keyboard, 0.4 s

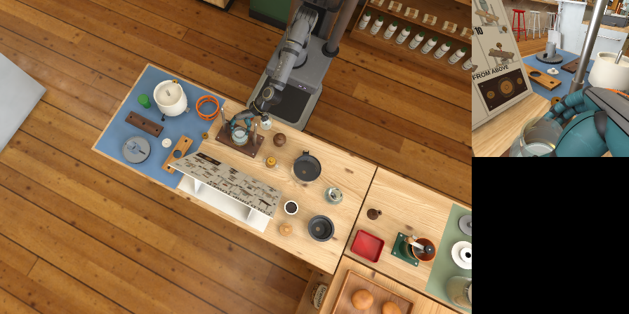R -19 1252 476, -13 81 -58, -98 0 22, 47, tips 13 9 104, 18 68 105, 3 68 105. Base. Camera 1346, -3 96 28, 100 3 0

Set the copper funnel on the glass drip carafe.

> d13 r26 w41 i1 q1 z22 thumb 0 -9 0 index 0 11 0 middle 0 9 0
